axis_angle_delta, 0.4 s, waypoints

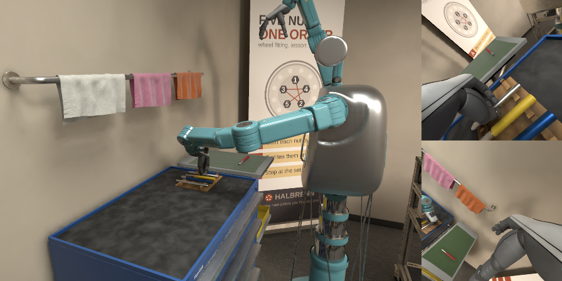R 338 -78 1595, 0 0 -100, 100 0 0, 96, tips 15 -12 123, 21 106 124, 4 106 125. L 545 256 987, 0 0 -100, -5 100 0, 9, tips 15 -36 124, 21 -59 125, 4 -60 125. Base. Camera -27 1288 1439, 44 -86 -24, -89 -46 -1

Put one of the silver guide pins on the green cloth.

right position: 0.0 -0.1 0.1
left position: 0.0 0.0 0.8; gripper: 0.0; thumb: 0.2 -1.7 -0.6; index: -0.1 1.2 -0.4; middle: 0.0 0.6 -0.2
base: 0.0 0.0 0.0
